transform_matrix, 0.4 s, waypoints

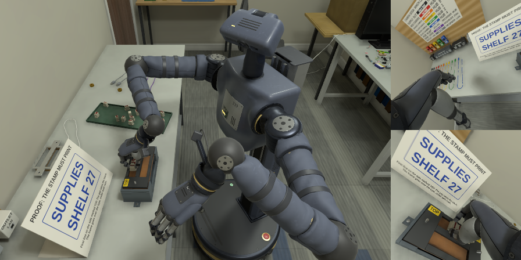R 515 -41 923, 0 0 -100, 90 -43 0, 7, tips 15 32 124, 15 61 125, 7 45 63, -10 43 56, -22 42 51. L 461 338 1114, 0 0 -100, -100 0 0, 96, tips 15 12 123, 21 -106 124, 4 -106 125, -12 -107 122, -28 -104 102. Base. Camera 550 642 1690, -30 -68 -67, -91 41 0
right matrix: 0.427 0.904 -0.004 0.515 0.904 -0.427 -0.005 -0.041 -0.006 -0.001 -1.000 0.923; gripper: 0.007; thumb: 0.015 0.032 0.124; index: 0.015 0.061 0.125; middle: 0.007 0.045 0.063; ring: -0.010 0.043 0.056; little: -0.022 0.042 0.051
left matrix: 0.000 -1.000 -0.001 0.461 -1.000 0.000 -0.001 0.338 0.001 0.001 -1.000 1.114; gripper: 0.096; thumb: 0.015 0.012 0.123; index: 0.021 -0.106 0.124; middle: 0.004 -0.106 0.125; ring: -0.012 -0.107 0.122; little: -0.028 -0.104 0.102
base: 0.000 0.000 0.000

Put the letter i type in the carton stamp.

right matrix: 0.435 0.900 -0.004 0.514 0.900 -0.435 -0.005 -0.042 -0.006 -0.001 -1.000 0.920; gripper: 0.000; thumb: 0.014 0.032 0.124; index: 0.015 0.060 0.125; ring: -0.010 0.043 0.055; little: -0.021 0.041 0.051
left matrix: 0.000 -1.000 0.000 0.461 -1.000 0.000 -0.001 0.338 0.001 0.000 -1.000 1.114
